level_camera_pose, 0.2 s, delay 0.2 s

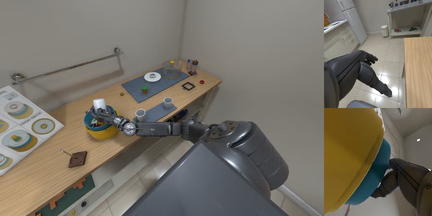R -324 432 375, -53 -13 84, -78 -31 -54, 50, tips 12 7 105, 20 70 105, 5 70 105, -9 36 47, -18 35 43. L -460 438 -91, -39 91 15, 24 -5 97, 81, tips 13 10 103, 18 -89 104, 3 -90 105, -11 -90 102, -24 -88 86. Base. Head -40 49. Camera 589, 0 75 66, 100 0 0
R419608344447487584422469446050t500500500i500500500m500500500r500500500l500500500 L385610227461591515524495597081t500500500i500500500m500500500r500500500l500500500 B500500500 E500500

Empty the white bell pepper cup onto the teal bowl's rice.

R418606341448473581422476442036t501523497i499488499m500487497
